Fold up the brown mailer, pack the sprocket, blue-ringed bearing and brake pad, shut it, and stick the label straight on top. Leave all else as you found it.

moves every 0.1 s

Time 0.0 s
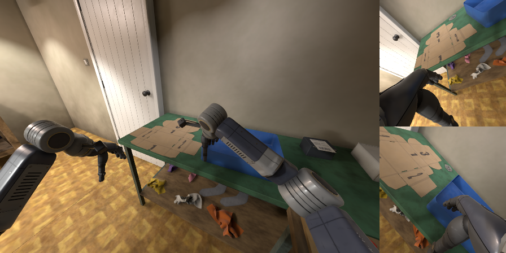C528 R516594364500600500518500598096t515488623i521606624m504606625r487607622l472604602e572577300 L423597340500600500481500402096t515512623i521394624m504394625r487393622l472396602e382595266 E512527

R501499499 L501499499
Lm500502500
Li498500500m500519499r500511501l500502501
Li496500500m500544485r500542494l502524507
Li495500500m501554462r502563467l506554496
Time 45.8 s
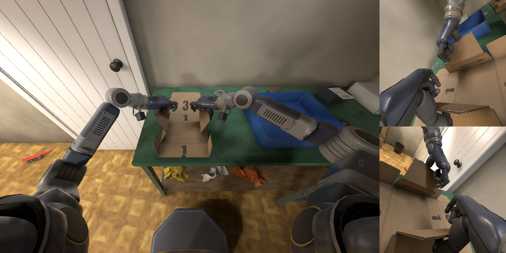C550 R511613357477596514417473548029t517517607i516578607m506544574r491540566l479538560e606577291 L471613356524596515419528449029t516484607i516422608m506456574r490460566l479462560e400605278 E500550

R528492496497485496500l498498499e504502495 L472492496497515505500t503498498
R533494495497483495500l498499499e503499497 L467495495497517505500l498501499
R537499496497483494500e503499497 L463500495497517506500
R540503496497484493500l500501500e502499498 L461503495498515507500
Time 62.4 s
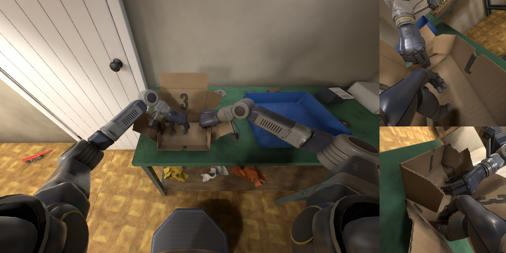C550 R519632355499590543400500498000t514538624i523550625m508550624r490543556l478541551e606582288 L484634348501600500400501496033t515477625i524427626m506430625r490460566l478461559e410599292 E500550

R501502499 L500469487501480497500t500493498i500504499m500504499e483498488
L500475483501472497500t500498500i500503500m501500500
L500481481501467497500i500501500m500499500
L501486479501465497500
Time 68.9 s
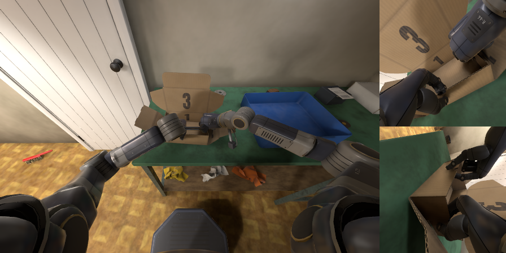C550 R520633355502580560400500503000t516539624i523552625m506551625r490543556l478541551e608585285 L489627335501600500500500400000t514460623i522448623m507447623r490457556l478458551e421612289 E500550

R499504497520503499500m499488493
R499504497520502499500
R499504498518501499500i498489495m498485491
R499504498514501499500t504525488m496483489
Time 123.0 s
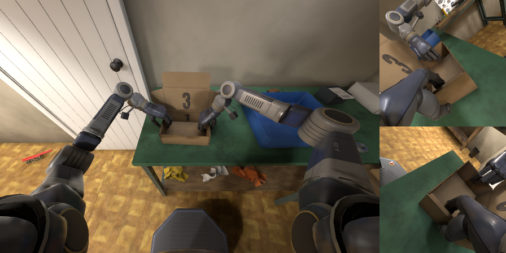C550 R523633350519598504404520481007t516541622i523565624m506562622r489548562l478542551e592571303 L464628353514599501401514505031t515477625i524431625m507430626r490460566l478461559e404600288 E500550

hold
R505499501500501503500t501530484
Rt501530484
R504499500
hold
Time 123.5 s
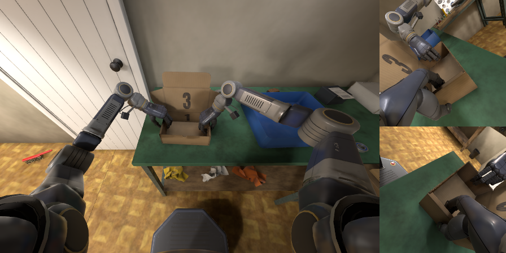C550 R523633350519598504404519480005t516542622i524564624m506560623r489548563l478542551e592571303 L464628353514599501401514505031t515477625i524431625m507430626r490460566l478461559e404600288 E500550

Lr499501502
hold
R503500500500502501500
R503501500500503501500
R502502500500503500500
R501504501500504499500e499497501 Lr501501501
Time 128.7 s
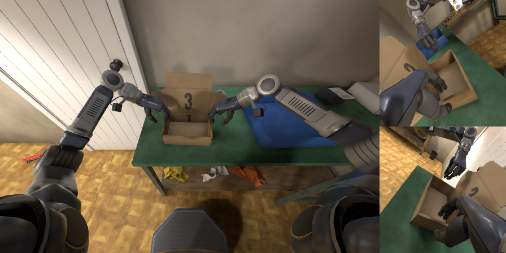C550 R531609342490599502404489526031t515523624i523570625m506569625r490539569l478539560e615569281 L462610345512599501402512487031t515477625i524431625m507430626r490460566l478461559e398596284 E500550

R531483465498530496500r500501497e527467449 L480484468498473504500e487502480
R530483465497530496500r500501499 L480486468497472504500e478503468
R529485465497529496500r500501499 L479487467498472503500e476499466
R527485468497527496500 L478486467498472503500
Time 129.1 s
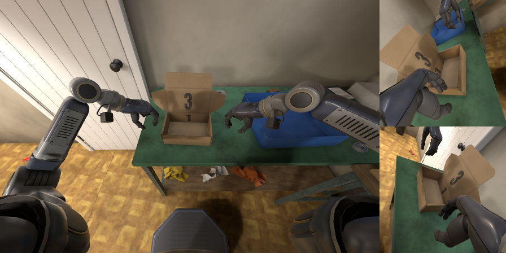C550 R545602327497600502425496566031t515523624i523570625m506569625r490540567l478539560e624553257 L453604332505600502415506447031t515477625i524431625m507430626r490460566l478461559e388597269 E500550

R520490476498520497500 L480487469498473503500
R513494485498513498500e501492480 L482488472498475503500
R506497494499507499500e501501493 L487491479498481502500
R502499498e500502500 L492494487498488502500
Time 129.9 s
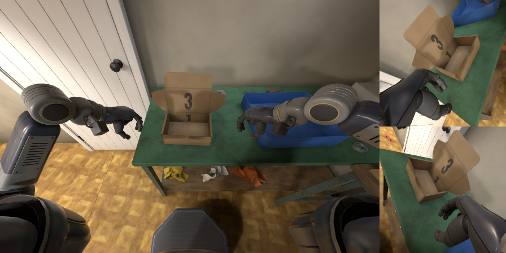C550 R552598320500600500442500581031t515523624i523570625m506569625r490540566l478539560e625548247 L445598319500600500444500417031t515477625i524431625m507430626r490460566l478461559e382595258 E500550

hold
hold
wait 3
Re501506502
Re502517505
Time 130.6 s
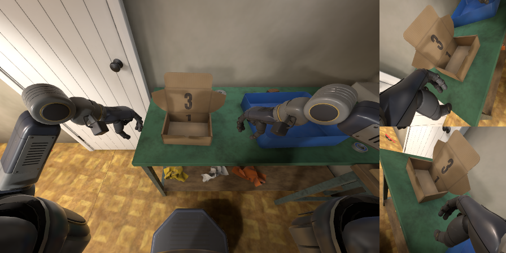C550 R552598320500600500441500581031t515523624i523570625m506569625r490540566l478539560e626549247 L445598319500600500444500417031t515477625i524431625m507430626r490460566l478461559e382595258 E500550

Re503523506
Re502519505
hold
hold
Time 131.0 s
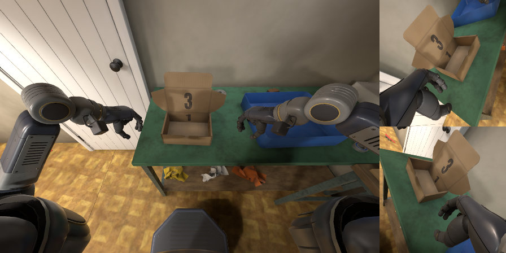C550 R552598320500600500441500581031t515523624i523570625m506569625r490540566l478539560e626556248 L445598319500600500444500417031t515477625i524431625m507430626r490460566l478461559e382595259 E500550

hold
B500499503
B500497510
B500494522
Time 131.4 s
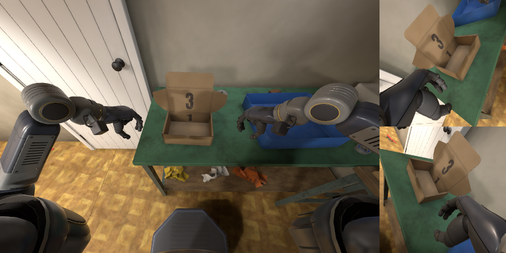C550 R552598320500600500441500581031t515523624i523570625m506569625r490540566l478539560e627555247 L445598319500600500444500417031t515477625i524431625m507430626r490460566l478461559e382595260 E500550

B500490533
B500487544
B501485553
B501483561
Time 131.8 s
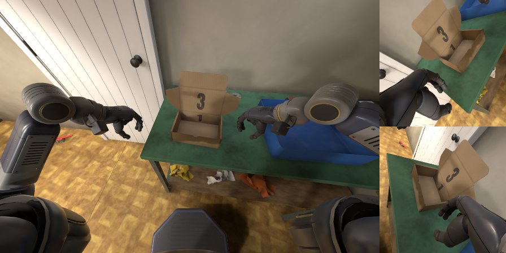C550 R552598320500600500441500581031t515523624i523570625m506569625r490540566l478539560e626555246 L445598319500600500444500417031t515477625i524431625m507430626r490460566l478461559e382595261 E500550

B501481567
B501480572
B502479576
B502478577
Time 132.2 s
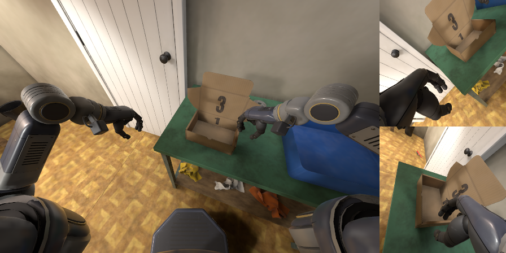C550 R552598320500600500441500581031t515523624i523570625m506569625r490540566l478539560e626555245 L445598319500600500444500417031t515477625i524431625m507430626r490460566l478461559e382595262 E500550

B502478577
B501479575
B501480571
B501482566
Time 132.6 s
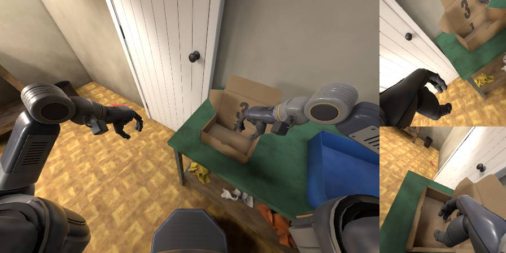C550 R552598320500600500441500581031t515523624i523570625m506569625r490540566l478539560e626555245 L445598319500600500444500417031t515477625i524431625m507430626r490460566l478461559e382595262 E500550

B501484559
B501486551
B501488541
B500491531
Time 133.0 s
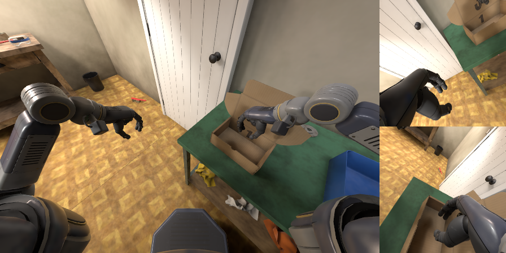C550 R552598320500600500441500581031t515523624i523570625m506569625r490540566l478539560e626555247 L445598319500600500444500417031t515477625i524431625m507430626r490460566l478461559e382595260 E500550

B500495520
hold
hold
hold
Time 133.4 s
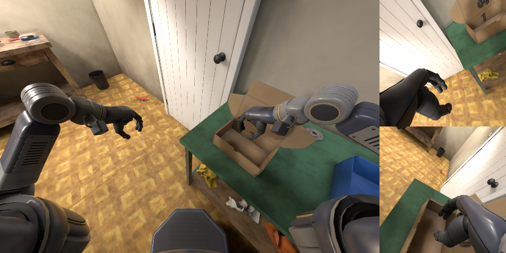C550 R552598320500600500441500581031t515523624i523570625m506569625r490540566l478539560e627555248 L445598319500600500444500417031t515477625i524431625m507430626r490460566l478461559e382595258 E500550

hold
hold
R504495491500501500500t500493500i500508500m500508500
R508489482500503500500t500484500i500516500m500517500
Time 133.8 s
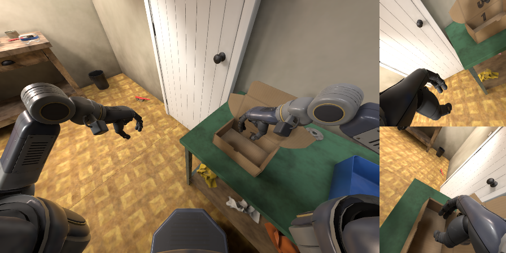C550 R553597318500600500442500582040t515520624i523574625m506574626r490540566l478539560e627555247 L445598318500600500444500417031t515477625i524431625m507430626r490460566l478461559e382595258 E500550

R514481468500505500500t500477500i500523500m500523500
R519474457500507500500t500478501i500525500m500525500
R521470451500508500500t500480499i500520499m500520500e495520448
R523469449500508500500t500487498e494542461
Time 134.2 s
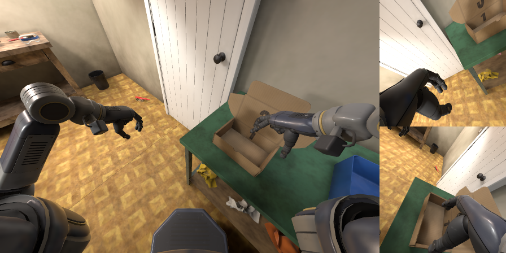C550 R562585300500600501452499588096t515492624i523604625m506604626r490540566l478539560e626559227 L445598319500600500444500417031t515477625i524431625m507430626r490460566l478461559e382594259 E500550

R528471454499510500500m500505499e494547476
R534476462499512500500e492540487
R544484477499515500500e493536500
R553491492499519500500e494527500
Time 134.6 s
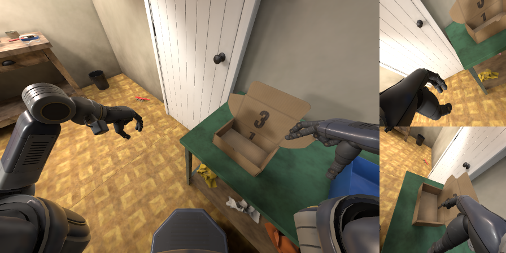C550 R579577287500600502471498596096t515488623i523604625m506606625r490540566l478539560e622578219 L445598319500600500444500417031t515477625i524431625m507430626r490460566l478461559e382595259 E500550

R560496502499522500500e495518497
R563498508500523500500e496512498
R561500515500522500500
R558500523500521499500
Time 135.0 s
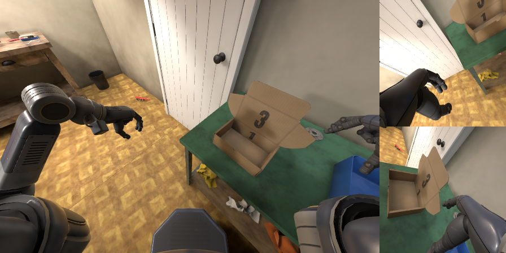C550 R605576293500600501503499600096t515488623i523604625m506606625r490540566l478539560e621584219 L445598319500600500444500417031t515477625i524431625m507430626r490460566l478461559e382595259 E500550

R553500533500519499500
R548500541500518499500e510485521
R545500547501517499500e510482526
R545500548501517499500e510482531
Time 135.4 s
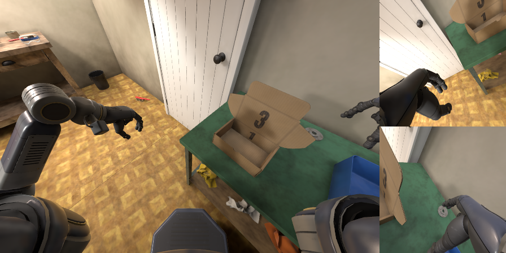C550 R625576311500600501529499596096t515488623i523604625m506607625r490540566l478539560e624578227 L445598319500600500444500417031t515477625i524431625m507430626r490460566l478461559e382595259 E500550

R545500548501517499500e508484534
R543501548501516498500e506483536
R540509545501515498500
R536521539501513499500
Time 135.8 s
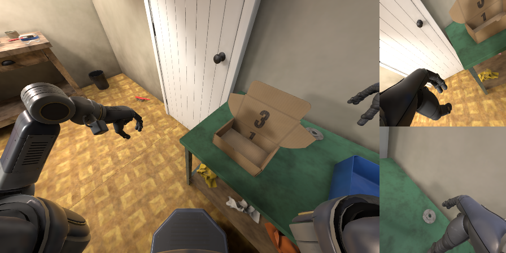C550 R643578331501600502551498586096t515488623i523604625m506607625r490540566l478539560e627571241 L445598319500600500444500417031t515477625i524431625m507430626r490460566l478461559e382595259 E500550

R530535533501511499500
R525548528501510499500e496518517
R521556524500509499500e494523514
R520558523500508499500e493523515
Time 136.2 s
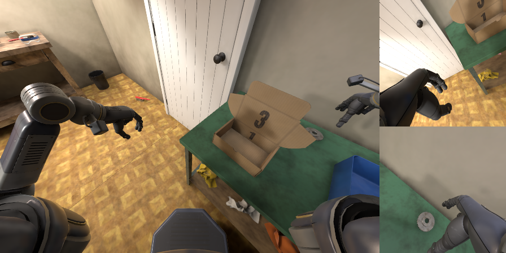C550 R654599343501600501562498578096t515488623i523604625m506607625r490540566l478539560e625578250 L445598319500600500444500417031t515477625i524431625m507430626r490460566l478461559e382595259 E500550

R519556523501507499500e492522517
R518552521501507499500e492518517
R513540515500505499500
R508526509500503499500
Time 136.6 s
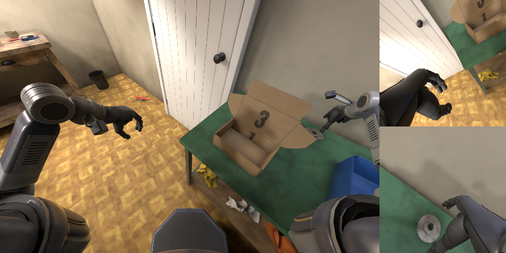C550 R661619351501600502569498573096t515488623i523604625m506607625r490540566l478539560e622585256 L444598318500600500444500417031t515477625i524431625m507430626r490460566l478461559e382595258 E500550

R503512504
hold
hold
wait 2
R499499500
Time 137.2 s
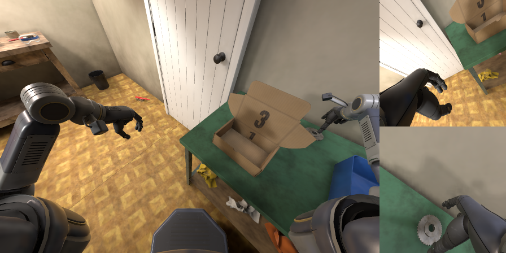C550 R662621352502600502569497572096t515488623i523604625m506607625r490540566l478539560e621586257 L445598318500600500444500417031t515477625i524431625m507430626r490460566l478461559e382594258 E500550

hold
hold
hold
R501506499
R503515498
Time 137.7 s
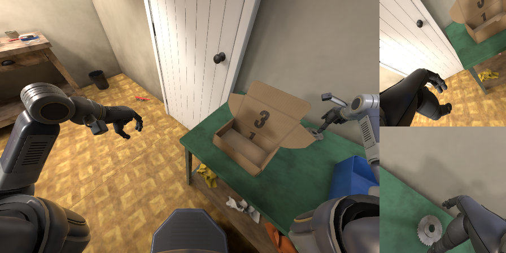C550 R662622352502600502569497572096t515488623i523604625m506607625r490540566l478539560e621587258 L445598318500600500444500417031t515477625i524431625m507430626r490460566l478461559e382595259 E500550

R504525498
R504532497
R502530498
R501524499e496508500
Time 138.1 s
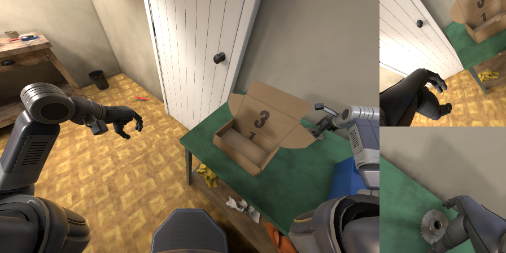C550 R664634351501600502569498572096t515488623i523604625m506607625r490540566l478539560e618593257 L445598318500600500444500417031t515477625i524431625m507430626r490460566l478461559e382595258 E500550

R500515499e498503500
R499508499
hold
hold
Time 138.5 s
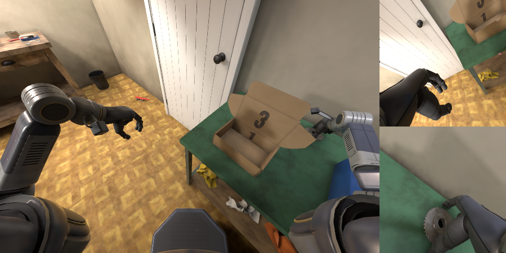C550 R664639351502600502569497572096t515487623i523604625m506607625r490540566l478539560e618594257 L445598318500600500444500417031t515477625i524431625m507430626r490460566l478461559e382595258 E500550

hold
Rt500504501i500496500m500495500
Rt500512501i500488500m500487500
Rt500513502m500487501
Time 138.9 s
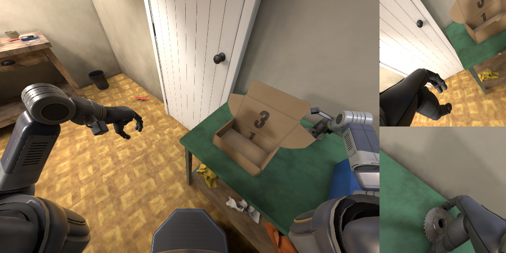C550 R664639352502600502569497572090t514491623i523595627m506598625r490540566l478539560e618594257 L445598319500600500444500417031t515477625i524431625m507430626r490460566l478461559e382595259 E500550

Rt501516501i501493499m500487501
Rt501511501i500503499m500498500
Rt501516502i500497501m500495500r500500498l501500499
Rt501528501i499488501m500489499r500500497l501500497
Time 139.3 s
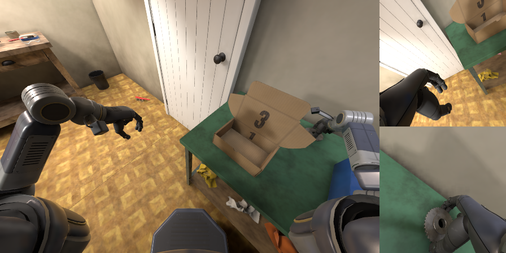C550 R664638352501600502569498572080t514498624i524593626m506593625r490540565l479539559e618594258 L445598319500600500444500417031t515477625i524431625m507430626r490460566l478461559e382595259 E500550

Rt502539498i499483501m500482498r500500497
Rr500500497l500500497
R501501499t502540496i498483500m500482498r500500497
R501496499r500500497l501500498
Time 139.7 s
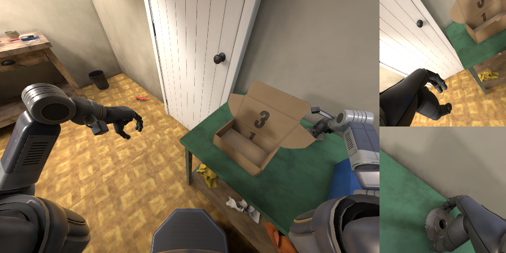C550 R664638351501600501569498572075t515501625i524590626m505592625r490540561l479539556e618593258 L445598319500600500444500417031t515477625i524431625m507430626r490460566l478461559e382595259 E500550

R501485499m500481497r500500497l501501498
R499472498m501480497l500501498
R494460493501499499500t502535494i499483499m501481497r500501497l500500498
R490452489500497499500t502529492i499484497m500483497l500500498e509484490
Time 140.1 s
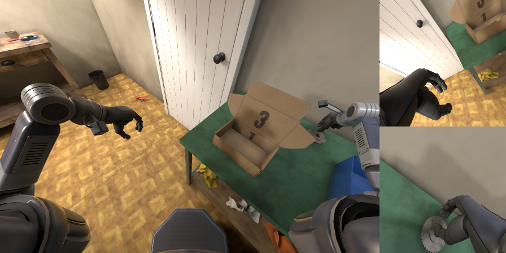C550 R662625350502600502568497573019t517538620i523573625m506572623r490541558l479540553e620591256 L445598318500600500444500417031t515477625i524431625m507430626r490460566l478461559e382595258 E500550

R487451486500495500500t499475503i501509500m500511503r500500505l500499504e510481488
R486453484500495501500t498467505i501515501m500515503
R490470489500497500500
R496490496r500500502l500500502
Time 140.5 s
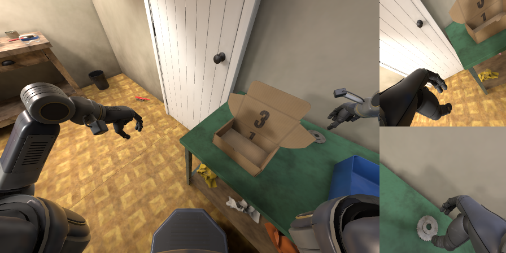C550 R658609345503600503564496577060t515510624i523585626m506585625r490540563l479539557e623584251 L445598319500600500444500417031t515477625i524431625m507430626r490460566l478461559e382594259 E500550

Rr500500502l500500502
R500500499500500500500t501500500i500499500m500499500
R501502499t500492500i500508500m500508500r500500502
R504507499500502500500t500484500i500516500m500516500
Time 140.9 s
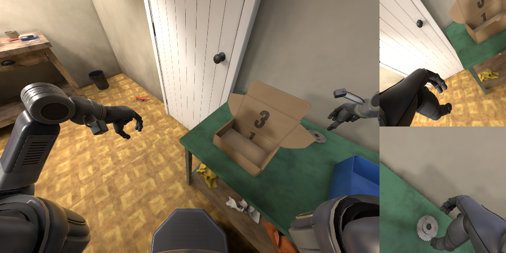C550 R659610345503600502564497576071t515504625i524590626m506590626r491540566l478539559e623584251 L445598319500600500444500417031t515477625i524431625m507430626r490460566l478461559e382594259 E500550

R508516501500503500500t500481498i500516499m500520500
R513523502500504500500i500510498
R513522501500504501500t500494499i500505499
R509516500500503500500
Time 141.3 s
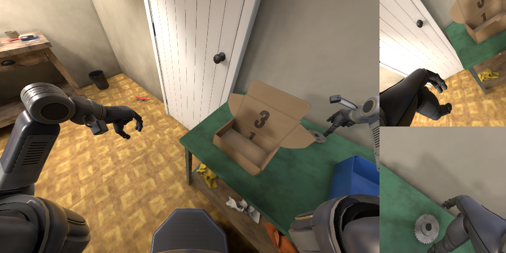C550 R664619346501600502569498573096t515488623i524604625m506606626r491540566l478539559e622587252 L444598318500600500444500417031t515477625i524431625m507430626r490460566l478461559e382595258 E500550

R504508500500502500500
hold
hold
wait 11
R500500499
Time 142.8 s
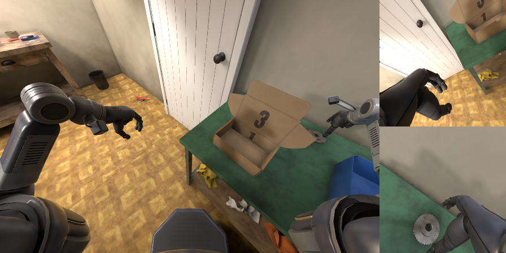C550 R664621346501600502570498572096t515487623i524606624m506607625r491540566l478539559e621588253 L445598318500600500444500417031t515477625i524431625m507430626r490460566l478461559e382594259 E500550

R500506499
R499515499
R499525499e496510498
R500532500e495512498
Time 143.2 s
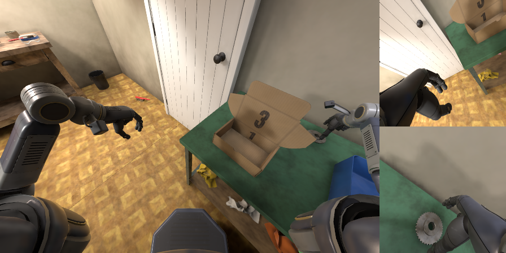C550 R664628346501600502569498572096t515487623i524606624m506607625r491540566l478539559e620591253 L445598318500600500444500417031t515477625i524431625m507430626r490460566l478461559e382595258 E500550

R500530499e495512499
R499523499
R499514499
R499508499
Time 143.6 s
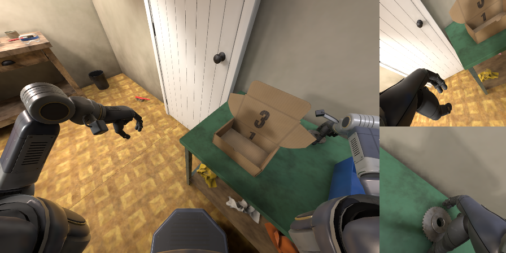C550 R664638346501600502570498572096t515487623i524606624m506607625r491540566l478539559e618595252 L445598318500600500444500417031t515477625i524431625m507430626r490460566l478461559e382594259 E500550

hold
R500503499500500500500
hold
Rm501500500
hold
Rt500501500
hold
Rt500502500
hold
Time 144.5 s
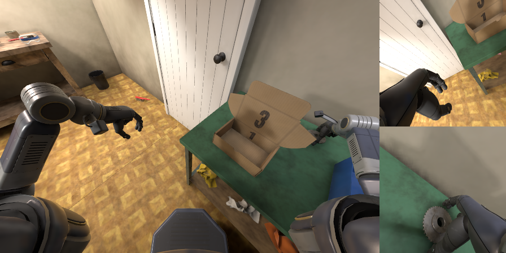C550 R665638346502600502570497572096t515487622i524606624m506606625r491540566l478539559e619596253 L445598319500600500444500417031t515477625i524431625m507430626r490460566l478461559e382594259 E500550

hold
hold
Rt501502500
Rt501503501
Rt501505501
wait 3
Rm500499501
hold
hold
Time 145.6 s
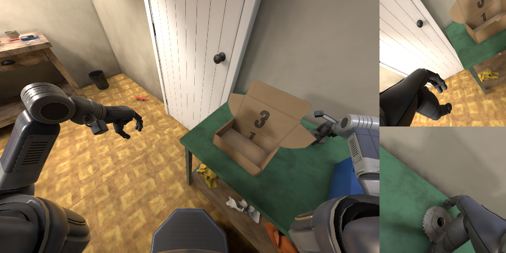C550 R665638346502600502569497572096t515489623i524606624m506606626r491540566l478539559e619595253 L445598319500600500444500417031t515477625i524431625m507430626r490460566l478461559e382594259 E500550

hold
hold
Rt500503501
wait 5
Rt500504502i500499501m500499500
Rt500516503i500486502m500491500
Rt500517501i500484501m500488499
Rt500515501i500488500m500488500
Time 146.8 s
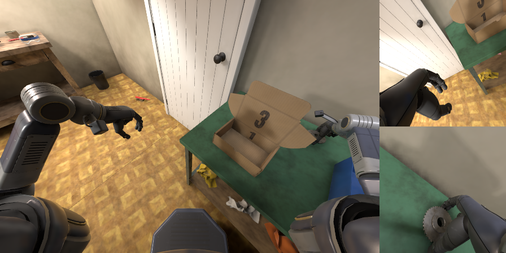C550 R665638346502600502569498572088t515494624i524594626m506599625r491540566l478539559e619595253 L445598319500600500444500417031t515477625i524431625m507430626r490460566l478461559e382594259 E500550

Rt500513501i500504500m500488500
Rt500509501i500497500m500497500r500500499
Rt501523502i499489501m500492500r500500497l501500498
Rt502537499i499481500m500487499
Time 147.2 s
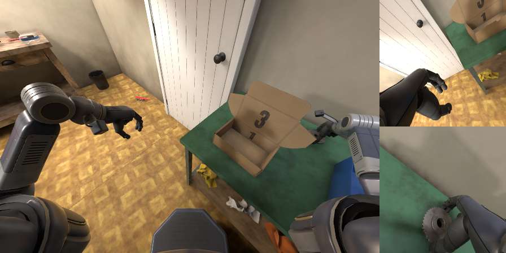C550 R665638346501600502569498572079t515498624i524592626m506591625r491540565l479539559e619595253 L445598319500600500444500417031t515477625i524431625m507430626r490460566l478461559e382594259 E500550

Rt502540498i499483500m500486499r500500497l501500497
R501503499t502541496i499482499m500486498r500500497
R501500499l500500498
R501491499i499482499r499500497l500500498
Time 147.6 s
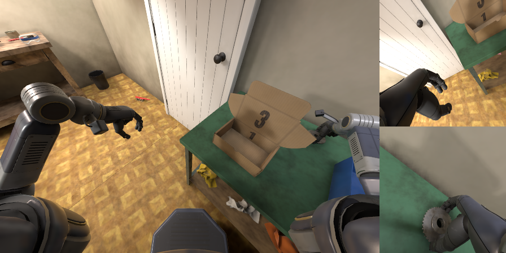C550 R664638346501600501570499572076t515500625i524591625m506590625r491540561l479539555e619595253 L445598319500600500444500417031t515477625i524431625m507430626r490460566l478461559e382594259 E500550

R500479499l500501498
R497464495501499499500t503538496i498480500m499484498r500500497l500501498
R492454489501498499500e508484490
R489450484501496499500i498479500r500501498l500501498e509483486
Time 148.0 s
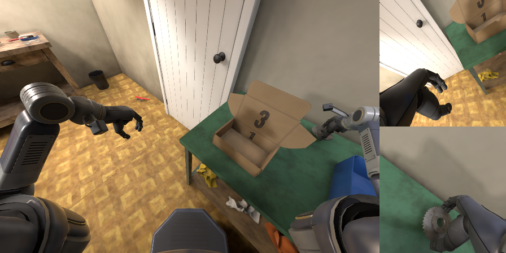C550 R663625344502600502569497573076t514501625i524593625m506591625r490540558l479540553e620591250 L444598318500600500444500417031t515477625i524431625m507430626r490460566l478461559e382594258 E500550

R486451481500495500500e508483485
R484452479500495501500e507484485
R484451478500495500500r500501499l500501499e506483485
R484451478500494500500e505483486
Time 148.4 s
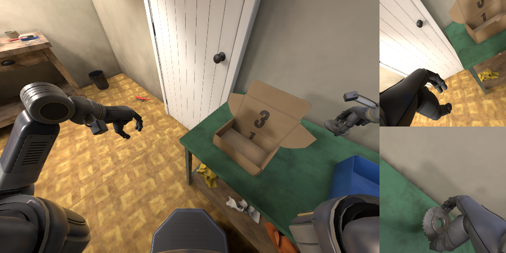C550 R657605335502600502563497578076t515501625i523593625m506591625r490541557l478541551e624584242 L444598318500600500444500417031t515477625i524431625m507430626r490460566l478461559e382594259 E500550

R483450478499494501500e505480489
R483451478499494501500r499502499e505478490
R483453477500494500500e504478490
R480459476500493500500e502484486
